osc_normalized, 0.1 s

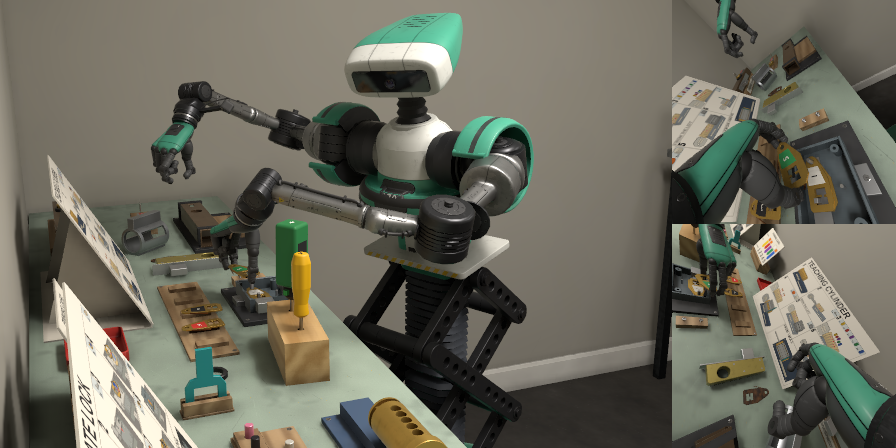R 366 -443 180, 1 -1 -100, 95 32 1, 30, tips 16 16 107, 16 78 108, 6 44 74, -10 41 66, -22 39 59. L 466 -108 71, -1 -9 -100, 17 98 -9, 69, tips 15 -4 124, 24 -89 125, 6 -88 125, -10 -43 56, -22 -42 51. Base. Camera 1436 1101 577, -69 -67 -26, -69 72 -1

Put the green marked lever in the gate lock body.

[0.000, 0.000, 0.000, 0.000, 0.000, 0.000, 0.39, 0.000, 0.000, 0.000, 0.000, 0.000, 0.000, 0.000, 0.000, 0.000, 0.000, 0.000, 0.000, 0.000, 0.000, 0.000, -0.013, 0.042, -0.018, 0.006, -0.006, -0.097, -0.13, 0.000, 0.000, 0.000, 0.000, 0.000, 0.000, 0.000, 0.000, 0.000, 0.000, 0.000, 0.000, 0.000, 0.000, 0.000, 0.000, 0.000, 0.000]
